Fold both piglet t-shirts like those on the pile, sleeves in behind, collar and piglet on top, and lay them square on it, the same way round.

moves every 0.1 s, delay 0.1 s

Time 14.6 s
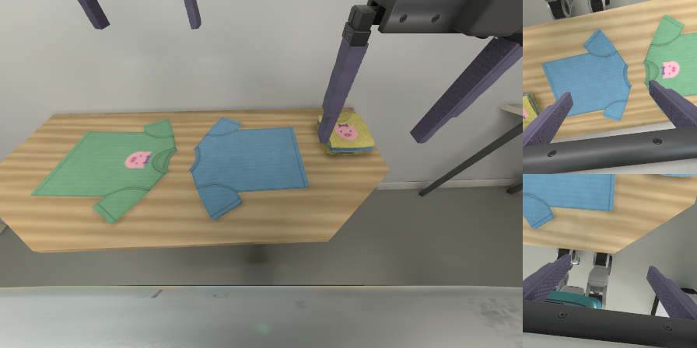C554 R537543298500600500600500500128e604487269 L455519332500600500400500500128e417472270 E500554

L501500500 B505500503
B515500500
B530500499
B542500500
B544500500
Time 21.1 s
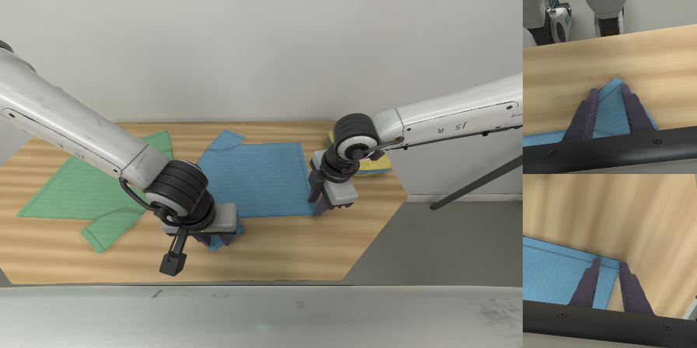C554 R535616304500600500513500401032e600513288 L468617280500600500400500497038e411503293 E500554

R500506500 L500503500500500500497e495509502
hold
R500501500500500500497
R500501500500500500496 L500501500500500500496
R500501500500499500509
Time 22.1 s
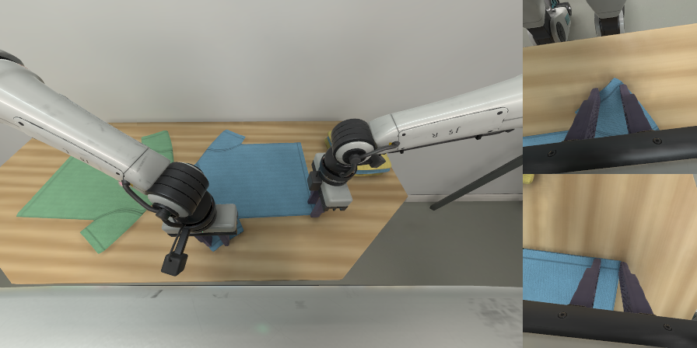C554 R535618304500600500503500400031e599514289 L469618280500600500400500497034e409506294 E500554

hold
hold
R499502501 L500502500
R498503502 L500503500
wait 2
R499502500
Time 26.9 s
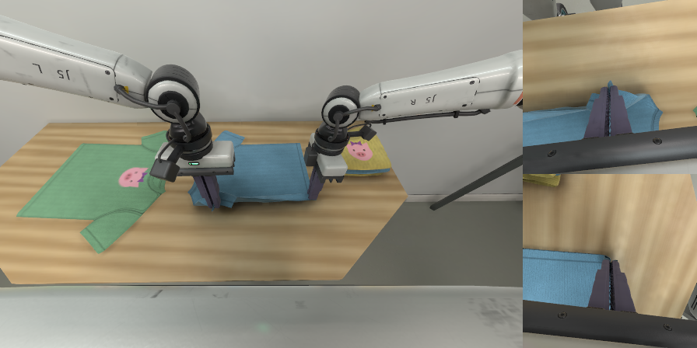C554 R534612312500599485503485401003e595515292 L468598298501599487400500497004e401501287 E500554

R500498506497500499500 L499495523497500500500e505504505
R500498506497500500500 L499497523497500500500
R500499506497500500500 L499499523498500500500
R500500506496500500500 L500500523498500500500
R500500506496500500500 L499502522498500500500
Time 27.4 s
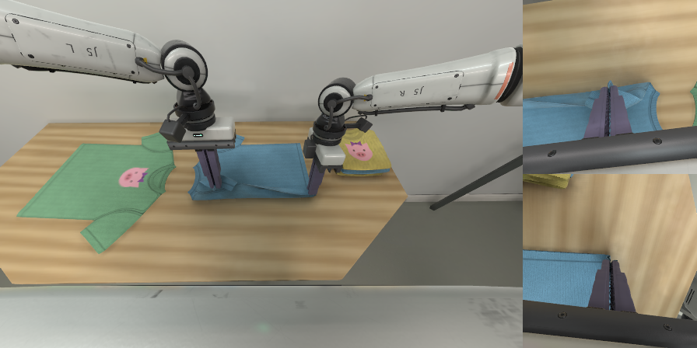C554 R534611315500598478503478403003e593517293 L467595311501598482400500497004e404504290 E500554

R499501505497500500500 L499504521498500500500
R500500503 L500503513
R500500501
hold
hold
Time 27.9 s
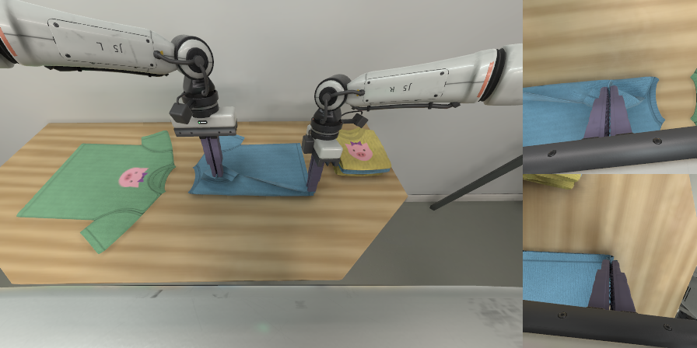C554 R534611317501596473503473404003e591519295 L467596319501598478400500497004e407508293 E500554

hold
hold
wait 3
R500501502498500500500 L499507505498500500500
R500502504496500500500 L499513511497500500500
R500503505495500499500 L500516513496500500500
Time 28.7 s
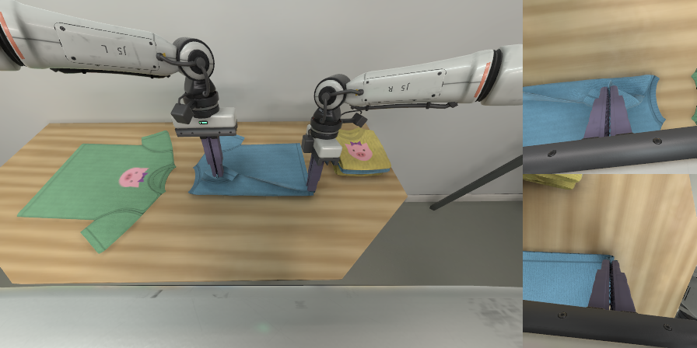C554 R534612318500596472503472404003e590519295 L467598321501597477400500497004e408509294 E500554

R500503504496500499500 L500515512497500500500
R500502504496500500500 L500514511497500500500
R500502503496500500500 L500513511498500500500
R500503503497500500500 L500513510498500500500
R499503503498500500500 L499512509e510508505
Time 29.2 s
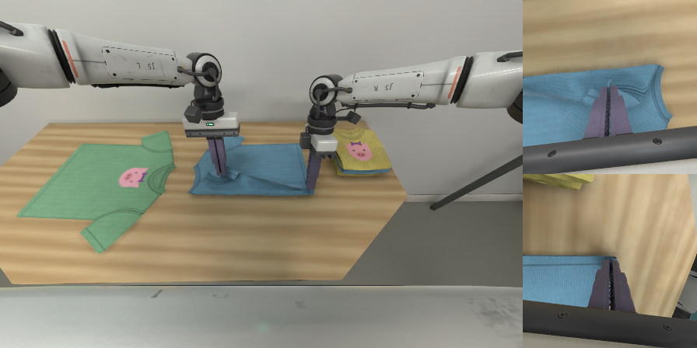C554 R534613320501594465503465407003e586523297 L467605327501596471400500497004e413517298 E500554

R500503503498500500500 L499511508499500500500e511506505
R501503503498500500500 L499511509499500500500e510509505
R500503502498500500500 L500511508499500500500
R500503502497500500500 L500511507499500500500
R500503502 L499510507498500500500
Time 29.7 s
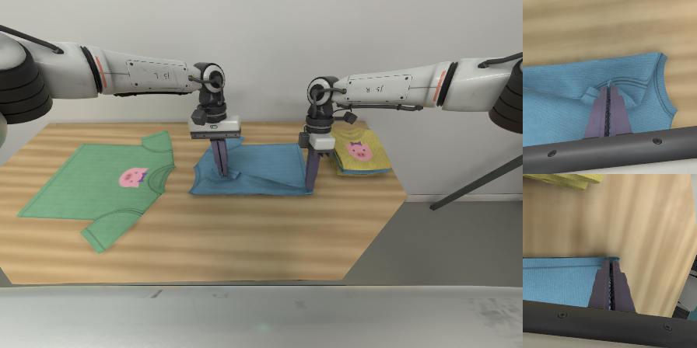C554 R534615321501592460503460408003e583525299 L467612332501595468400500497004e418522300 E500554

R500504501498500500500 L499509507
hold
L500501501
hold
hold
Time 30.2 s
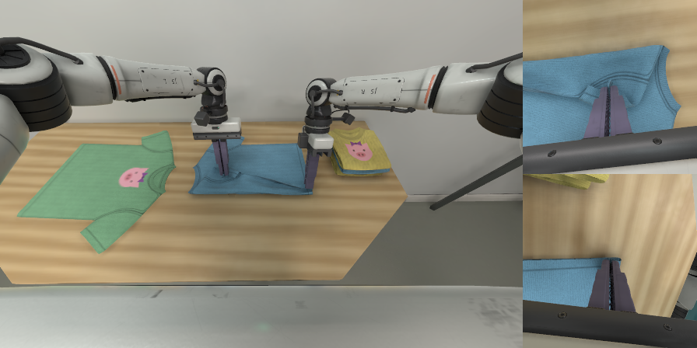C554 R534616322501591458503458409003e582527300 L466615334501594466400500497004e421526302 E500554

R500499500 L500494495501500500500
R500498499 L500488488502500500500
R500498498 L500485485502500500500
R500498498 L501486485502500500500
R500498498 L501487484502500500500
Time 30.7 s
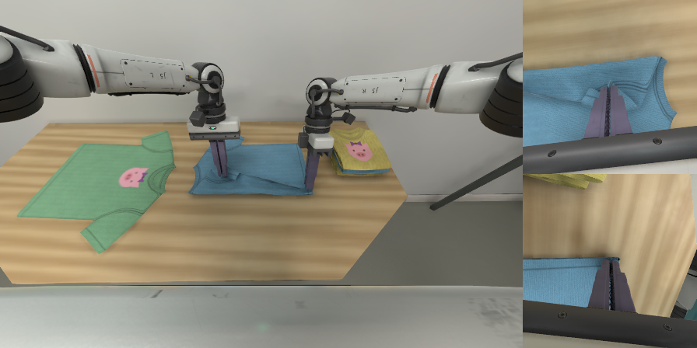C554 R534615322501591458503458409003e582527300 L466611330501595469400500497004e417521300 E500554

R500498497 L500487483502500500500
R500498497 L500487484503500500500
R501498497 L500487484503500500500
R500498497 L501486482502500500500e492483492
R500498496 L500486481503500501500e491483491
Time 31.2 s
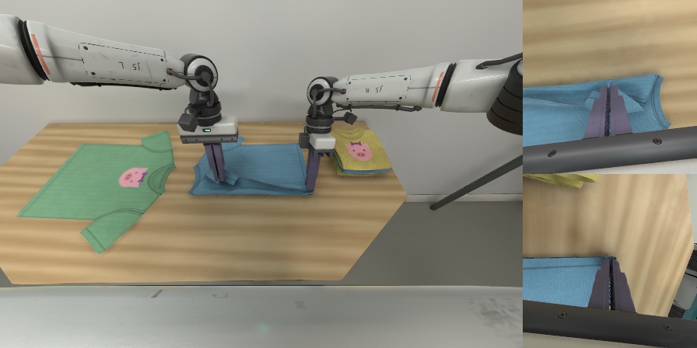C554 R534614320501591458503458409003e583526299 L467604321501597475400500497004e409513296 E500554

R500498495 L500486481503500500500e489485490
R500499495 L500487481503500500500
R500499495 L500490481503500500500
R501499495 L501493482503500500500
R501499495499500500500 L500497483
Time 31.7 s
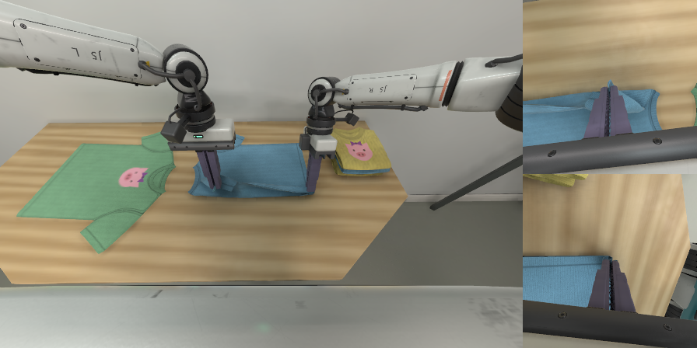C554 R534613317501591458503458409003e585525298 L467596309501598482400500497004e404505290 E500554

R500500496 L500500484
R500501496 L500502486
R500501496 L500503486
R500501496e501496499 L500506486
R500501497 L500507488
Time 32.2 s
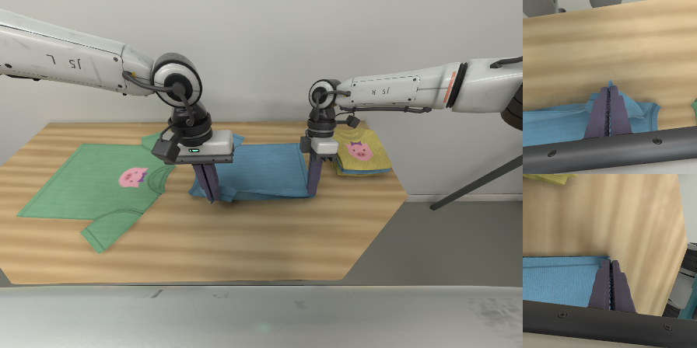C554 R534613315501591458503458409003e586524298 L467597301501598483400500497004e401503288 E500554

R500500498 L500505493
L500502498
R500500500
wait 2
L500502496501500500500
L501504491502500500500
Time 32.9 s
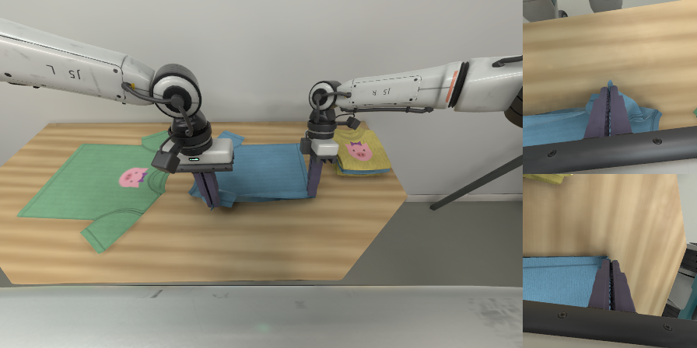C554 R534614314501591458503458409003e586524298 L467599299501598482400500497004e400504288 E500554

L501505489503500500500
L501505490e502495498
L501505490502500500500
L502505490502500500500
L501505489502500500500
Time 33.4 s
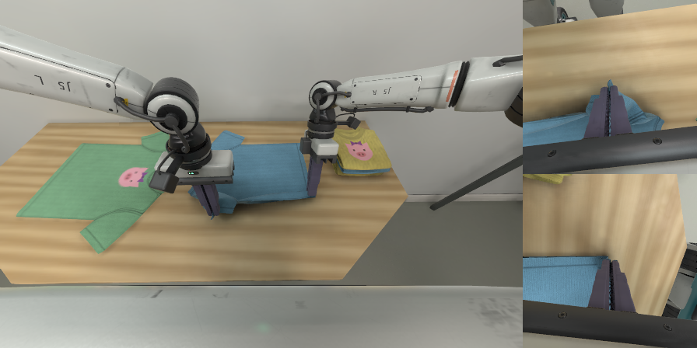C554 R534613314501591458503458409003e586523298 L467601294501599486400500497004e401502287 E500554

L501505489502500500500
L501504490502500500500
L501504491502500500500
L501503494
hold
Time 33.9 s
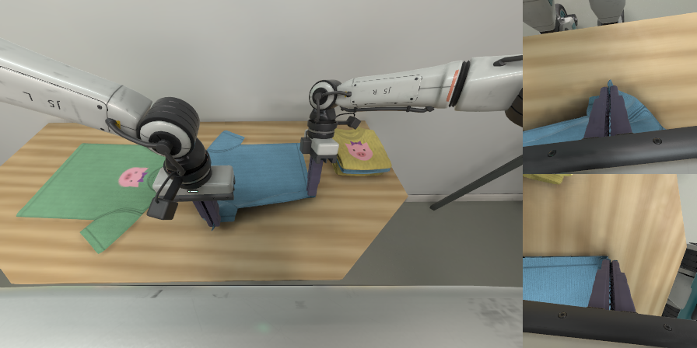C554 R534613314501591458503458409003e586523298 L468603288501600491400500497004e402501288 E500554

hold
hold
hold
L499498507499500500500
L499497514497500500500
L499497516496500500500
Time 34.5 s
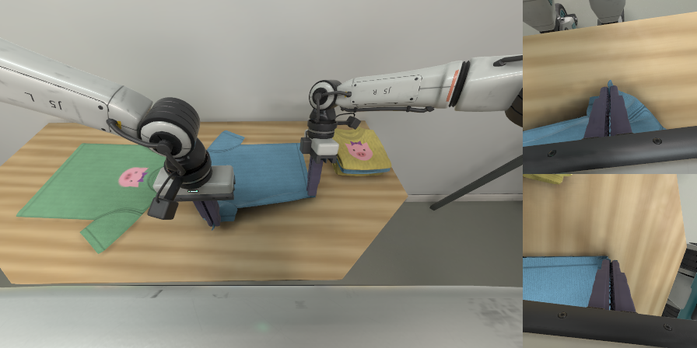C554 R534613314501591458503458409003e586523298 L468603289501599490400500497004e402501288 E500554

L499498516497500500500
R500500501 L499498516497500500500
L499499517497500500500
R500500501 L499501517496500500500e505504505
R500500502 L499502517496500500500
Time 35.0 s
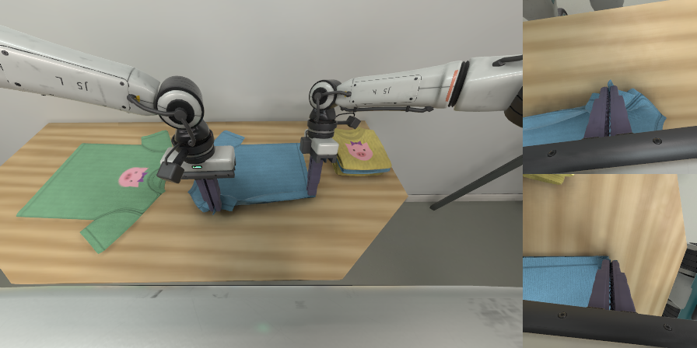C554 R534613315501591458503458409003e586523298 L468602298501598482400500497004e401505289 E500554

R500500503 L500503517496500500500
R500500504 L499504517496500500500
R500500504 L499505517496500500500
R500500504 L499505517496500500500
R500500504 L500505516496500500500
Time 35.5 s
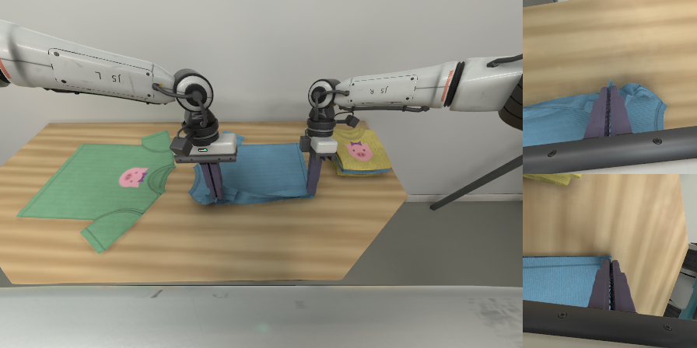C554 R534614316501591458503458409003e585524298 L467605308501597474400500496004e404510293 E500554

R500501504 L499506515496500500500
R500501504 L499506515496500500500
R500501504 L499507515496500500500
R500502504 L499508515496500500500
R500502503 L500507514496500500500
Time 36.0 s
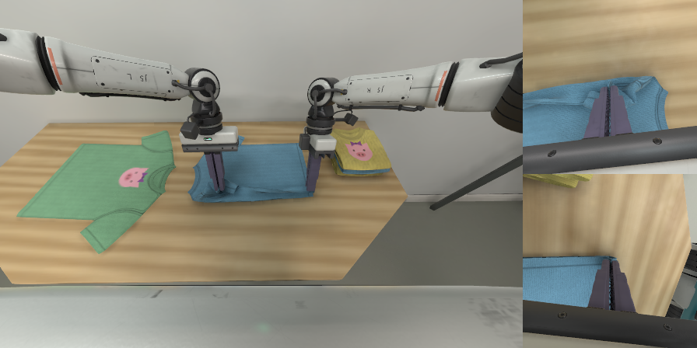C554 R534614319501591458503458409003e584525299 L467608316501594466400500496004e409516297 E500554

R500501502 L500504508
R500501501
hold
L499500501500500500500
hold
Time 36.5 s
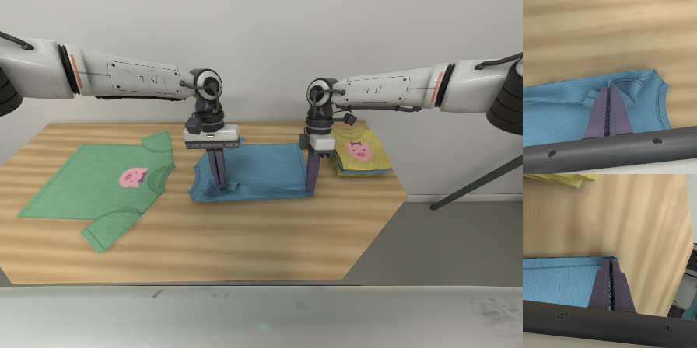C554 R534615319501591458503458409003e583526299 L467609319501593463400500497004e412520298 E500554

hold
hold
R500500502 L500504506498500500500
R500501504 L500509513496500500500
R499502504 L500510514495500500500
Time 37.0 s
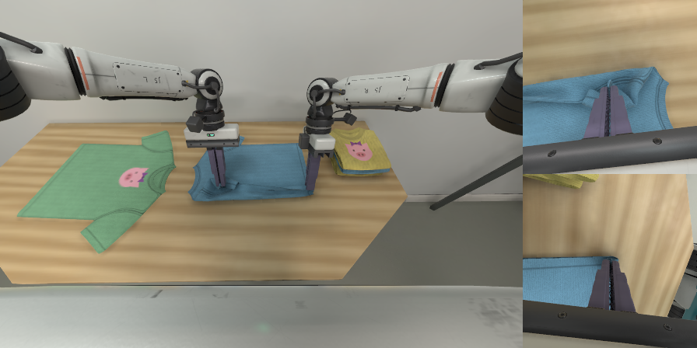C554 R534615320501591458503458409003e583526299 L466611321501592461400500497004e413521299 E500554

R500502504 L500508512496500500500
R500501503 L500505509496500500500
R500500502500500500510 L500503506496500500510
R500500502500500500509 L500502503498500500508
R500500502501500500515 L500501502500500500518
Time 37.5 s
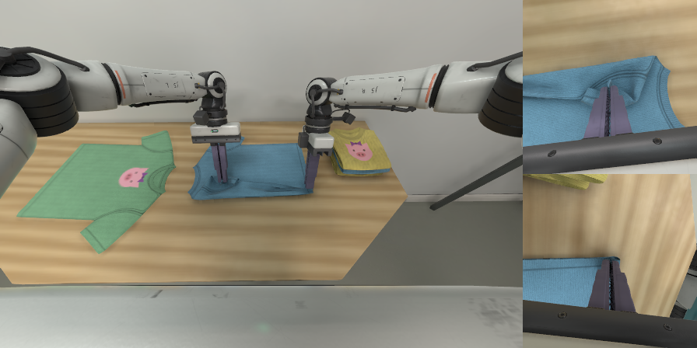C554 R534615322501591458503458409003e581527299 L466614326502588453400500496004e421528302 E500554

R500500501504500499500
R500500502506500500512 L500500501500500500519
R500500503507500500500
R500500504508500500506 L500500501500500500528
R499500504508500500500
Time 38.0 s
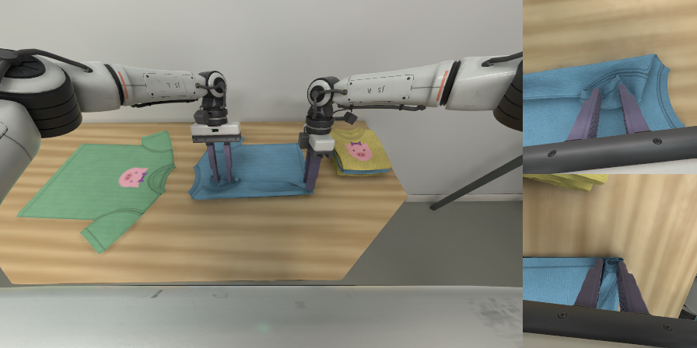C554 R534615323501594466503466406030e584524299 L466614327502588453400500496039e422529302 E500554

R500500504507500501500
R500500503
R500500501501500500500
hold
hold
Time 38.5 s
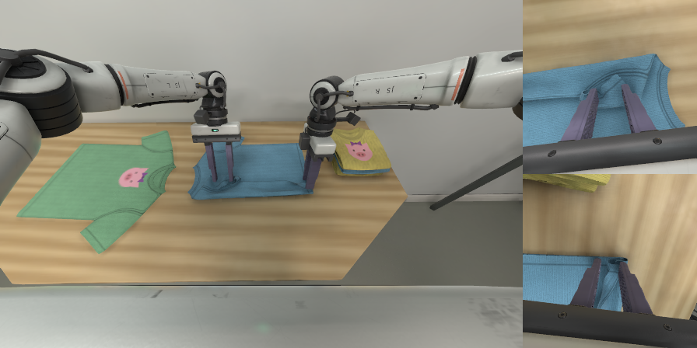C554 R534615324501597474503474403030e587522297 L466614327502588453400500496040e422529302 E500554

R500501504505500500500 L500495501503500500500
R500502509511500500500 L499491502505500500500
R500502510513500501500 L500489502506500500500e492483497
R500502511512500501500 L501489502506500500500
R500500513509500500500e501492498 L500490504506500500500
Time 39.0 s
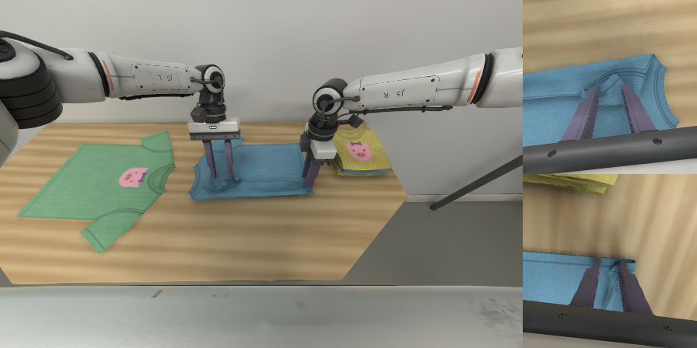C554 R534616328500599489503489401030e589520296 L466610328502592460400500496040e419524301 E500554

R499499513506500500500 L500490506506500500500
R499499515504500500500 L499490511507500501500
R500498516504500500500 L499490516509500501500
R499493519 L499491522510500500500
R498488521 L498493527511500500500
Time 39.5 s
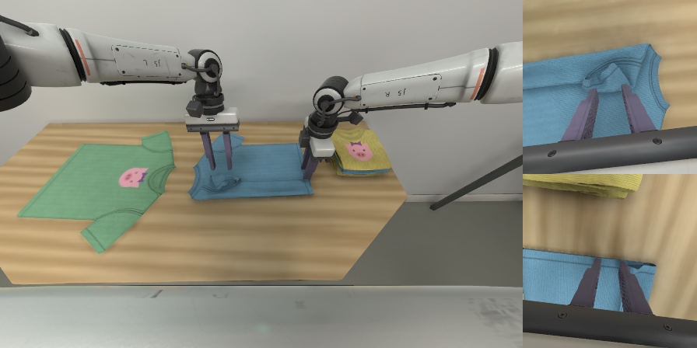C554 R533615336500600500503500400030e589518295 L466605334501597474400500497040e416518299 E500554

R498487523 L498497533512500500500
R499488525 L499500538513500500500
R499492527 L499502543513500501500e512501503
R499498528 L498503548513500501497e515504504
R499501529 L498503550513500500500e514507504
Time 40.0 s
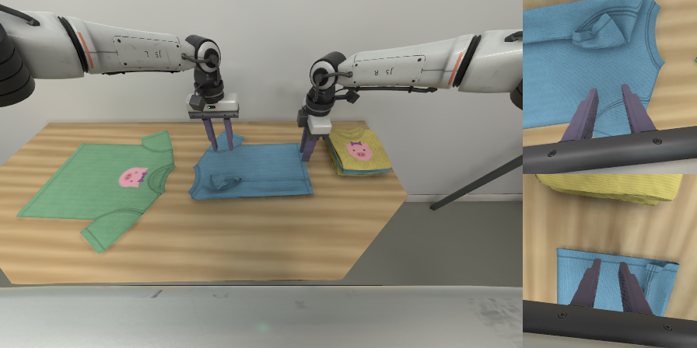C554 R533609348500600500503500400030e583518298 L465604351500600494400500496040e419516300 E500554

R498500529 L497504548514500500500
R499500526 L498504541514500501500
R499500521 L499504534513500501500
R499501516 L499506527509500500500
R500502513 L499508521
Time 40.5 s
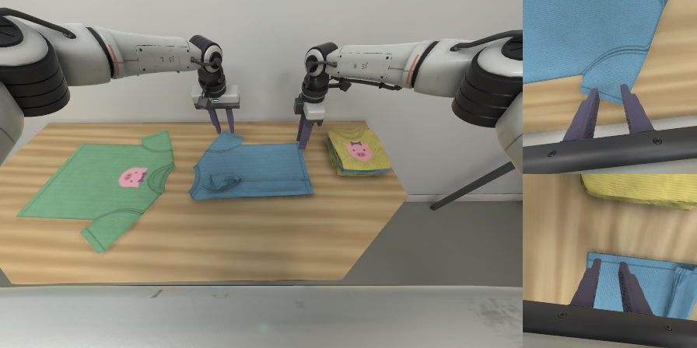C554 R532610363500600499503499400030e572524302 L464606375499598518400500496037e425520302 E500554

R500505510 L500510517502500500500
R500506508 L500512514502500500500
R500507506 L500513511502500500500
R500507504 L500512508502500500500
R500505502 L500508504
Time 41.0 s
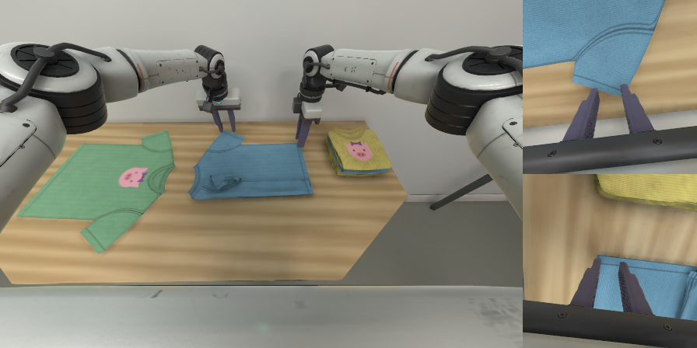C554 R532613368500600500503500400030e566529303 L464612385500597523400500497037e432528303 E500554

hold
hold
hold
R500504501 L500504501
R499509501 L500508502
R498510500 L500509502
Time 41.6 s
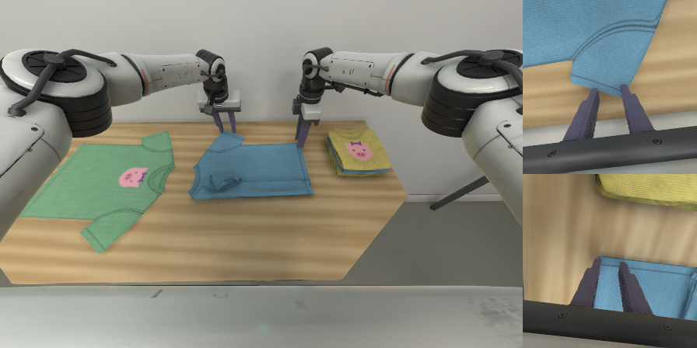C554 R532614369500600500503500400030e565530303 L464614386500597524400500497037e433530303 E500554

R499507500 L500507501
R500506500 L500505501
R500505500 L500504501
R500504500 L500503500
R500503500 L500503500
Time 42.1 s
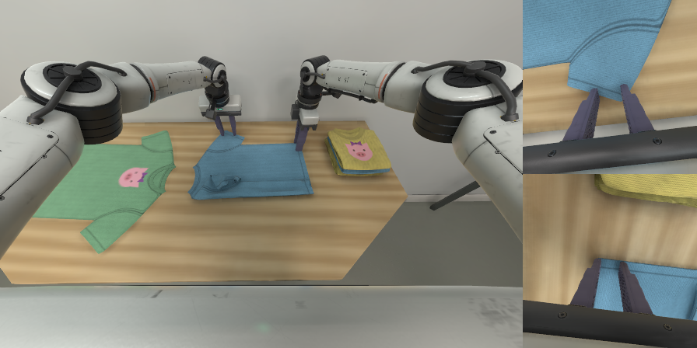C554 R531618369500600500503500400030e564533303 L464617386500597524400500497037e435533303 E500554

hold
hold
R500502499500500500497 L500503500500500500495
R500502499500500500493 L500503500500500500490
R500502498
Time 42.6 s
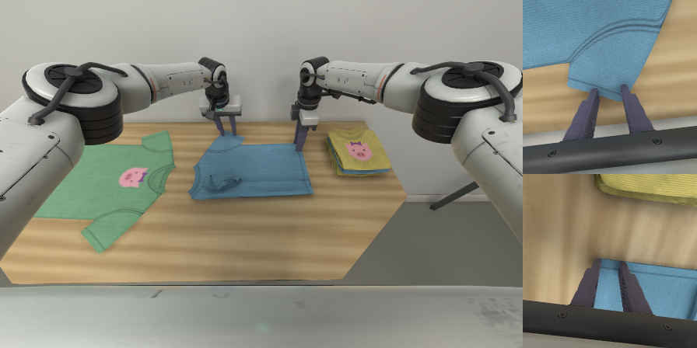C554 R531618369500600500503500400030e564533304 L464618386500597524400500497037e435534304 E500554

R500502498500500500490 L500503500500500500490
R500502498 L500503500500500500490
R500502498500500500497 L500503500500500500490
R500502497
R500502497500500501496 L500503500500500500490
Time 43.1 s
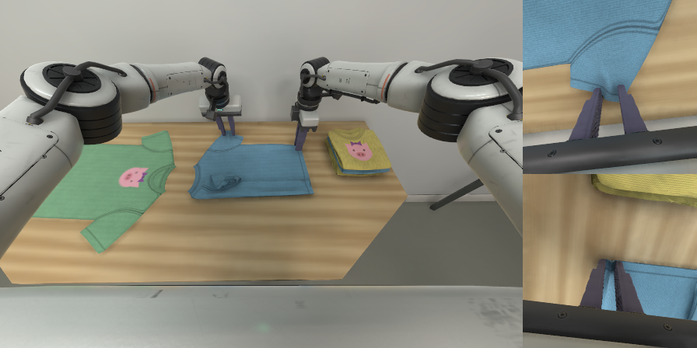C554 R531618368500600500504500400016e565532303 L464618386499597525400500496027e435533304 E500554

L500503499499500500494
R500502498499500500497 L500503499499500500492
R500502497
R500502497
hold
